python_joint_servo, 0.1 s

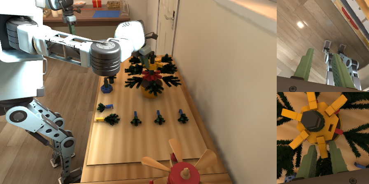R joints 94 63 -79 103 -108 80 43, 520 -368 223, 27 -4 -96, -4 -100 3, 24. L joints 96 61 -79 126 -93 95 66, 377 266 244, -1 0 -100, 3 -100 0, 34. Torso joints 478. Base. Camera -39 -1031 700, 49 63 -61, 79 -61 0
right.servo_j([1.633, 1.097, -1.385, 1.806, -1.883, 1.396, 0.750])
right.gripper.move(0.024)
left.servo_j([1.672, 1.070, -1.372, 2.203, -1.618, 1.651, 1.156])
left.gripper.move(0.034)
torso.move(0.478)
base.move(0.000, 0.000, 0.000)

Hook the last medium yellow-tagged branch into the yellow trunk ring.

right.servo_j([1.635, 1.096, -1.385, 1.806, -1.881, 1.398, 0.750])
right.gripper.move(0.034)
base.move(0.000, 0.000, -0.001)
